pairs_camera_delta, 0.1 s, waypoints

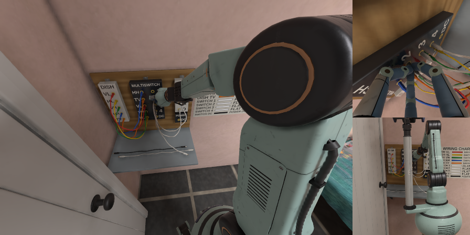R -119 -101 663, -59 -1 81, -41 87 -28, 0, tips 0 -3 142, 9 2 145, -9 3 145. Base. Head -25 43. Camera 1544, 0 -73 -69

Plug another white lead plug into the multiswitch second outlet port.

position x=+0 y=-1 z=+0 grip=+17 thumb thumb_x=+0 thumb_y=-13 thumb_z=+4 index index_x=+5 index_y=+7 index_z=+2 middle middle_x=-5 middle_y=+6 middle_z=+2 | base forward=+0 left=+0 turn_left=+0.0 | head pan=+0.2 tilt=+0.0
